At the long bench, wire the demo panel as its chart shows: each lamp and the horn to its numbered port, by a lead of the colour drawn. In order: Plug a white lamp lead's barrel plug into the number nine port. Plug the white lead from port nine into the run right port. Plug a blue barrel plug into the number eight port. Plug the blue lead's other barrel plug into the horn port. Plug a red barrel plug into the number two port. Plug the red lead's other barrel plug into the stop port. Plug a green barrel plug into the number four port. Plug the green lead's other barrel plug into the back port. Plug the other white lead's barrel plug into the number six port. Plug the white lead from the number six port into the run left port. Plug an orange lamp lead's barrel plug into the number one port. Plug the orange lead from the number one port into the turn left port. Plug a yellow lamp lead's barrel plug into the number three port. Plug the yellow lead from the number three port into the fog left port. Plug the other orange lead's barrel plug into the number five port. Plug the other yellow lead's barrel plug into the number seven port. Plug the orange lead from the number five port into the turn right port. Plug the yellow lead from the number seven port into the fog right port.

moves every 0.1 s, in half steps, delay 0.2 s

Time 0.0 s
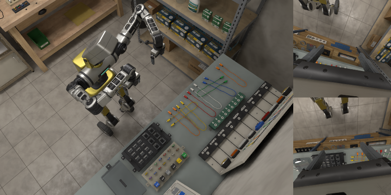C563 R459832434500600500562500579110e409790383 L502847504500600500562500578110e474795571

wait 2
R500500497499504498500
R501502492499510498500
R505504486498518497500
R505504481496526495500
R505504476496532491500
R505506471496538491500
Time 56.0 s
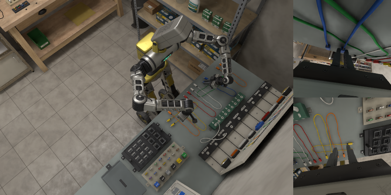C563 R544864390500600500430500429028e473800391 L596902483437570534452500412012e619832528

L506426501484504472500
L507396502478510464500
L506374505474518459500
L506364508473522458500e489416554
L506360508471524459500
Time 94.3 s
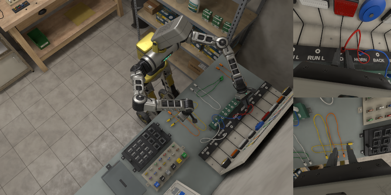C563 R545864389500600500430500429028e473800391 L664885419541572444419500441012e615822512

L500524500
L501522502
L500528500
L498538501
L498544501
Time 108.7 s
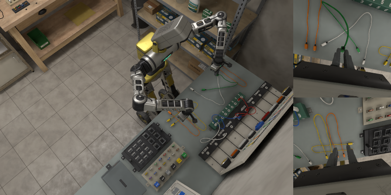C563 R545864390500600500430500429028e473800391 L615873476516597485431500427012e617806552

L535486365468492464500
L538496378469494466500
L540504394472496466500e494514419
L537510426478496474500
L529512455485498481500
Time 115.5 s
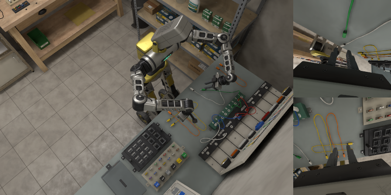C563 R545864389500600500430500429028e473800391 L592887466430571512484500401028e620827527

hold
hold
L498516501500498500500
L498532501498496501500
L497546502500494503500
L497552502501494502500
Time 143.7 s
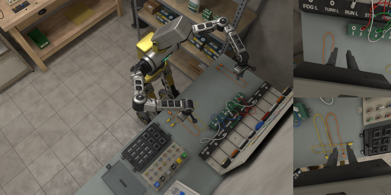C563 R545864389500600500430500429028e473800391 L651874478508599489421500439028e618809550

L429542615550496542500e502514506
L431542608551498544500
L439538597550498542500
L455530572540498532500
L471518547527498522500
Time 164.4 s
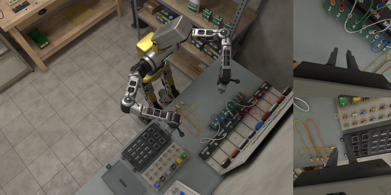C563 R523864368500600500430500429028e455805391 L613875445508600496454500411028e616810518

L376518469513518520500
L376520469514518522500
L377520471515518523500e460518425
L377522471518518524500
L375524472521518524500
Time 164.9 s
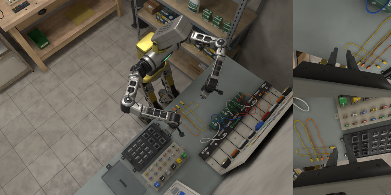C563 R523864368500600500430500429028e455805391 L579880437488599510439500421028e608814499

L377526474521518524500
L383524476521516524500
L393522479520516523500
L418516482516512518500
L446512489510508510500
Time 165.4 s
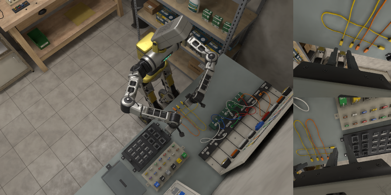C563 R523864368500600500430500429028e455805391 L547887430470590532427500432028e589825479

L475506494504504505500
hold
hold
hold
hold
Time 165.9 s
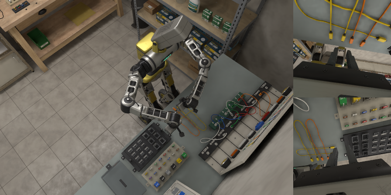C563 R523864368500600500430500429028e455805391 L540888429467587538424500435028e582829475

L501514502
L501532502502502499500
L500546503502504499500
L498552501500506500500
L500546500
L498536501
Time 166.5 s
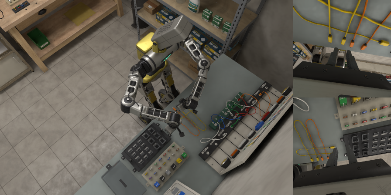C563 R523864368500600500430500429028e455805391 L540895429468587539423500437028e580833474

L500524500
L500516500
L500508500
hold
hold
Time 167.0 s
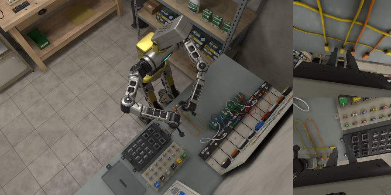C563 R523864368500600500430500429028e455805391 L539903429469587539422500438028e578837474

L500500500500500500472
hold
hold
hold
hold
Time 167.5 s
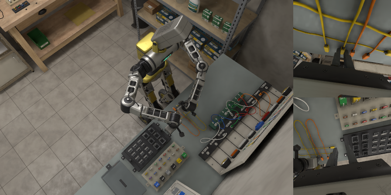C563 R523864368500600500430500429028e455805391 L539903429469587539422500437012e578837474

hold
L503482500495500496500
L507464500488500491500
L526448505481502485500
L548442516474504479500
L577446529469508476500
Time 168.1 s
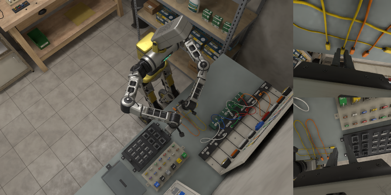C563 R523864368500600500430500429028e455805391 L541898429473590534422500438012e584830476

L598458539466512476500
L608466546467514477500
L612468548467514477500
L611468546467512477500
L611468546466512478500
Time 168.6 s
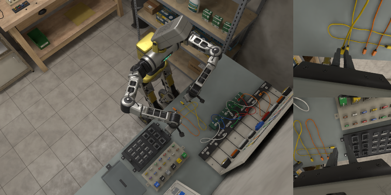C563 R523864368500600500430500429028e455805391 L565886439496600506416499445012e606813498

L611468546464514480500
L611466543464514480500e539486639
L613468539463512481500e525502637
L613472532463512481500e516518639
L617480518460512480500e504530628
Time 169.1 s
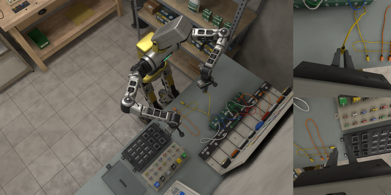C563 R523864368500600500430500429028e455805391 L595877450513595471410499456012e619809533

L622486505455512481500e494538608
L625490495455512481500
L623492489454510482500
L608502480455508484500
L588510470459506486500
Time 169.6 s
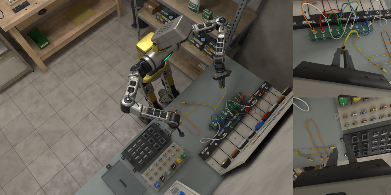C563 R523864368500600500430500429028e455805391 L627872453522573436406500467012e618818560

L556516467470504490500
L527518472479502496500
L509512483489500499500
hold
hold
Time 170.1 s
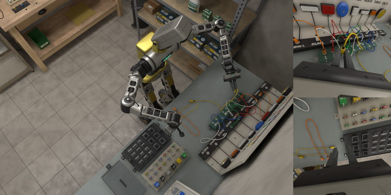C563 R523864368500600500430500429028e455805391 L644875446525551417404500471012e618826560

L499500498500500500500
hold
hold
L506508478
L513518457
L517530444
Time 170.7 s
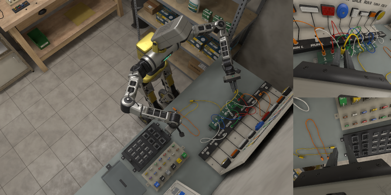C563 R523864368500600500430500429028e455805391 L644876446525549416404500471012e618827559

L519536443
L512546460e504526449
L505552481
L502546496
L500534500
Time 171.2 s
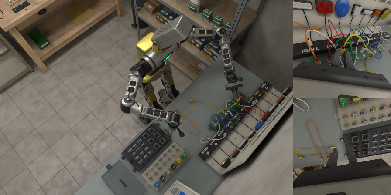C563 R523864368500600500430500429028e455805391 L648886432525549417404500471012e620834544

L500524500
L500520500
L501526502
L498536501
L498544501
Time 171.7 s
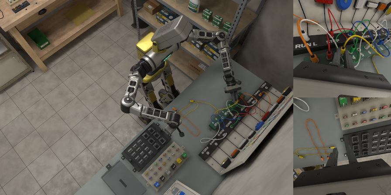C563 R523864368500600500430500429028e455805391 L648893432525548416404500471012e619840543

L498548501
L498546501
hold
hold
L498522501
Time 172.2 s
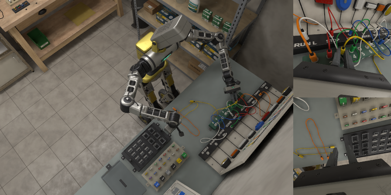C563 R523864369500600500430500429028e455805391 L648894432526545414404501472012e618844544

L500500503
L498496501
hold
hold
hold
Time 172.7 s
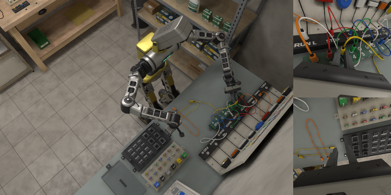C563 R523864368500600500429500429028e455805391 L648894432525549417404500471012e619840543

L498484501
L498470504
L495460514497500500500
L493472523
L494496522
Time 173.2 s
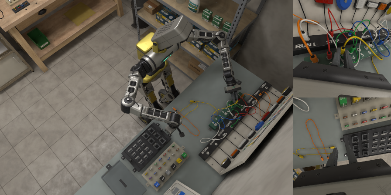C563 R523864368500600500430500429028e455805391 L648890433525549417404500471012e620837545

L495516516
L500524503
L503520488
L506512475
L510504470
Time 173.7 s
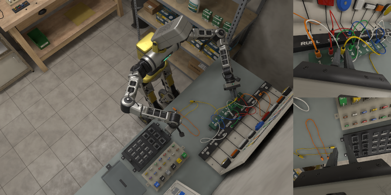C563 R523864368500600500430500429028e455805391 L647891436525548416404500471012e619839548

L506502475
L501504489
L501500502
L499502508
L499506508
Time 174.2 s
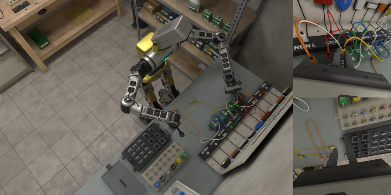C563 R523864368500600500430500429028e455805391 L648892431525548416404500471012e619840543

L500514503
L500528500
L498538501
L500546500
L500552500
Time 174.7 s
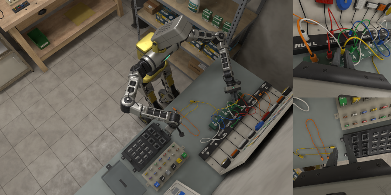C563 R523864369500600500430500429028e455805391 L648893432525547415404500471012e618843544

L500550500
hold
hold
L498524501
L500502503
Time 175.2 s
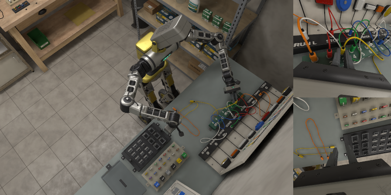C563 R523864369500600500430500429028e455805391 L648894432525544414404500472012e618845545

L500498503
L498498501
hold
L500498503
hold
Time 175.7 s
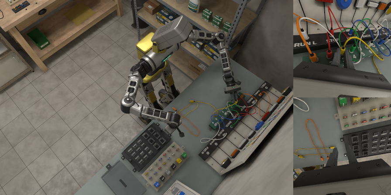C563 R523864368500600500430500429028e455805391 L648894432525548416404500471012e619842544

L500496503
L500484503
L500472503
L499462511
L499472518
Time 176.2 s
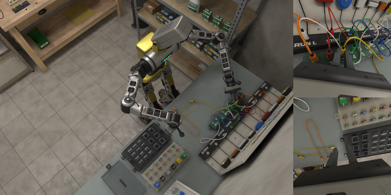C563 R524864368500600500430500429028e455805391 L648893432525549416404500471012e619841544

L502496519
L501518512
L499524498
L496520485
L495510476499500498500
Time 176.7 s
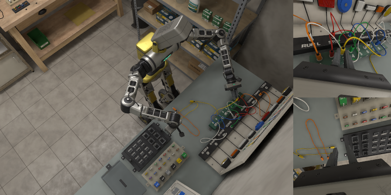C563 R523864368500600500430500429028e455805391 L648890436525548416404500471012e619839547

L494502472
L499500483
L503500498
L506500508
L504502509
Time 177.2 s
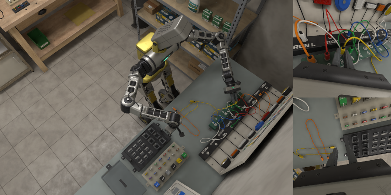C563 R523864368500600500430500429028e455805391 L647892431525548416404500471012e619842544

L501508504
L498516501
L500528500
L500540500
L500546500
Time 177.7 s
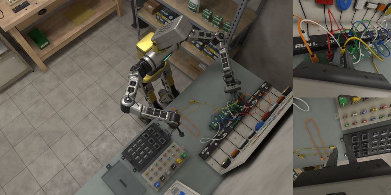C563 R523864368500600500430500429028e455805391 L648893432526547415404500471012e618843545

L500550500
L500546500
hold
hold
L500522500
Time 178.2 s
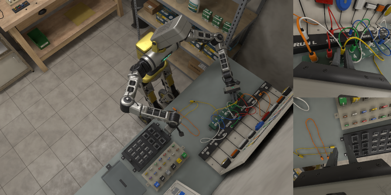C563 R523864369500600500430500429028e455805391 L648895432526544414404500472012e617847545

L500502503e509466496
L498496501e508470494
R500498500 Le503486498
hold
hold
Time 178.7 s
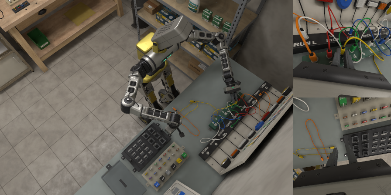C563 R523864368500600500429500429028e455805391 L648894432525548416404500471012e619842544

hold
L498484501
L498470501
L492458506
L483464511497500500500
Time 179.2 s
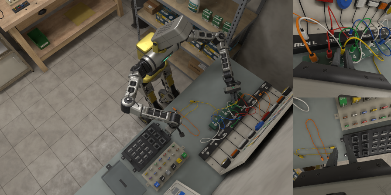C563 R524864368500600500430500429028e455805391 L648892432525548416404500471012e619840544

L481490512
L483512511
L492522503
L502522496
L515514486
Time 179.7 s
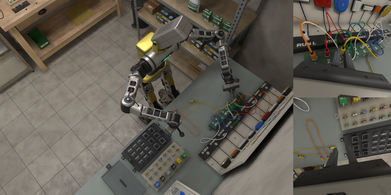C563 R523864368500600500430500429028e455805391 L644890435526547416404500471012e618842549

L521506481
L519502485
L512500493
L504500502
L499502506
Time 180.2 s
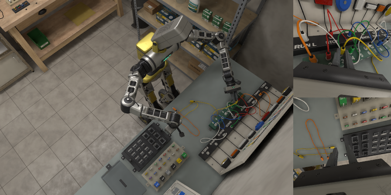C563 R523864368500600500430500429028e455805391 L648892431525547415404500471012e619841544

L499510506
L498516501
L500528500
L500540500
L500546500
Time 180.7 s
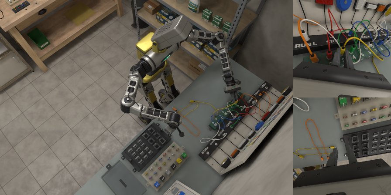C563 R523864368500600500430500429028e455805391 L648893432526546415404500471012e618844545

L500550500
L500546500
hold
hold
L500522500
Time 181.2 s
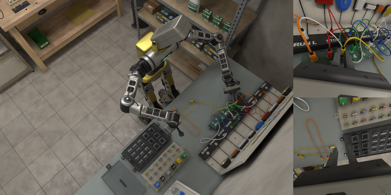C563 R523864369500600500430500429028e455805391 L648895432526543414404500471012e617847545

L500502503
L498496501
L498496501
hold
hold
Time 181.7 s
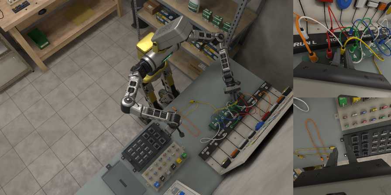C563 R523864368500600500429500429028e455805391 L648895432526547416404500471012e618844544

L500496503500502500510
hold
L500496503500500500500
hold
hold
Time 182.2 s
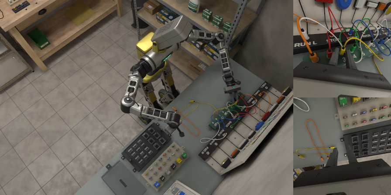C563 R523864368500600500430500429028e455805391 L648894433525547415404500472022e618843545

hold
L498496507
L495488519
L487476543
L480464566
L474454585
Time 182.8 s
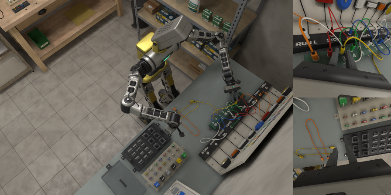C563 R523864368500600500430500429028e455805391 L647892435525547416404500471022e618842550

L472446592504500502506
L476448584516500505500
L479456569530500510500
L483464553547500515500
L484470542560502519500
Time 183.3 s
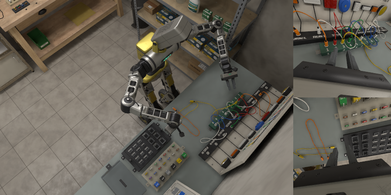C563 R523864368500600500430500429028e455805391 L641881456525552418404500471028e615832569

L484468538567502522500
L481466535570500522500
L467474523564492521500
L449486506556480520500
L427504483545466519500
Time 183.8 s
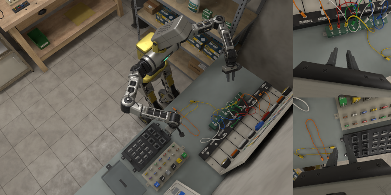C563 R523864368500600500430500429028e455805391 L636871469512592462405500470028e618819559

L405518465536456518500
L393528456530450520500
L390530451527446519500
L387530451524446522500
L386528449522448526500
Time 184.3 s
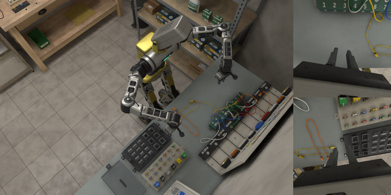C563 R523864368500600500430500429028e455805391 L616873463502600496419499442028e620816537

L384532447520448530500e479520413
L386534446517448532500
L390536448514450535500
L398534452512454536500
L422528461509464531500
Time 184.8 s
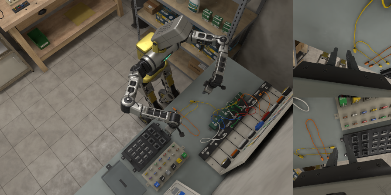C563 R523864368500600500430500429028e455805391 L582883448471595512460500408028e614823509

L448518472503476520500
L475508487500488510500
L492502496
hold
hold
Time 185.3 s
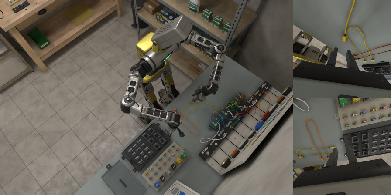C563 R523864368500600500430500429028e455805391 L567888441451587509483500401028e612830505

L502500499500500500500
hold
L500500500
hold
L500502500500498500503
L500514500500494500500
L503528500500488500500
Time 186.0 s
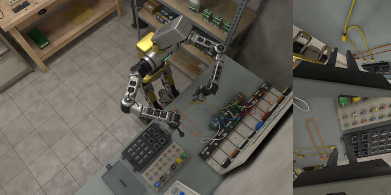C563 R523864368500600500430500429028e455805391 L567888440451587508484500401028e612830505

L503542500500482500500
L503550498500480500500
L502546499500486500500
L500534500
L500524500499498498500
